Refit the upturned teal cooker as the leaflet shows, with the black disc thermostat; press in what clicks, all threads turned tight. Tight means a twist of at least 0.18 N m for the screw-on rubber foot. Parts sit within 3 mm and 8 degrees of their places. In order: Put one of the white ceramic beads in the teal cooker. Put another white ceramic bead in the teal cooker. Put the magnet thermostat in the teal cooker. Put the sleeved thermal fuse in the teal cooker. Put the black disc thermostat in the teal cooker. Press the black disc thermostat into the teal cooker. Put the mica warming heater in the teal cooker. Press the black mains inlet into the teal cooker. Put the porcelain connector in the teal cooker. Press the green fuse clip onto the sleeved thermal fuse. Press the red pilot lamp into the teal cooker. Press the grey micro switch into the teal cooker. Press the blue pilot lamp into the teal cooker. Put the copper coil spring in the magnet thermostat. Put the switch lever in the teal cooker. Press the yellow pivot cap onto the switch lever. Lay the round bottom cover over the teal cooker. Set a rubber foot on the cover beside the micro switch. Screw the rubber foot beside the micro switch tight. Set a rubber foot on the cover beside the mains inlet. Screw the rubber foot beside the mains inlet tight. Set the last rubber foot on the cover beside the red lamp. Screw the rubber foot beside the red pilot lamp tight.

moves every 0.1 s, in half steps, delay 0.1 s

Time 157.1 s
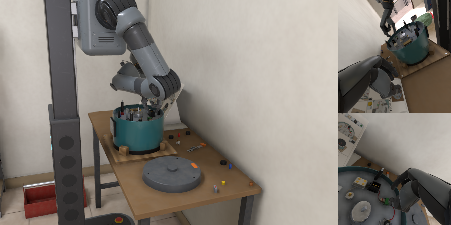C519 R486621599501600502598498518012t516526623i525566625m506543575r487540567e501567513 L465623677500600500447500585022t517472623i525434624m506434624r487459567e393513697

Rt501501501
R503498501499498503500
Rt500501500
R500500500
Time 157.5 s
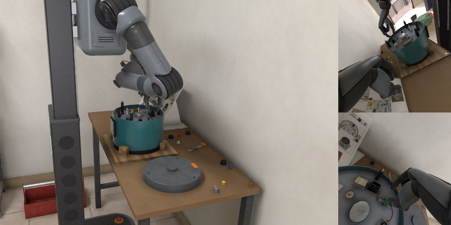C519 R487621600498600501598502521011t516527624i525565626m506544575r487540567e502566513 L465623677500600500447500585022t517472623i525434624m506434624r487459567e393513697

Rt500501500i500499499
R501524497e501498502
R506554494e498500501
R506548494e497502499
hold
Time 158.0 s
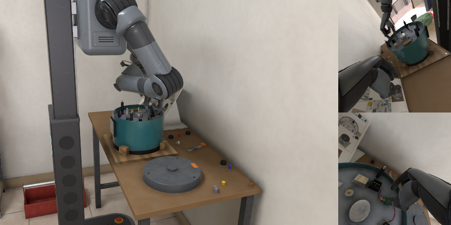C519 R487626599498600501598501521010t516528623i525564625m506544575r487540567e502566513 L465623677500600500447500585022t517472623i525434624m506434624r487459567e393513697

R502514496t502500500
R501500502498502497500t502499501
R496496500498504497500
R486496497499506498500
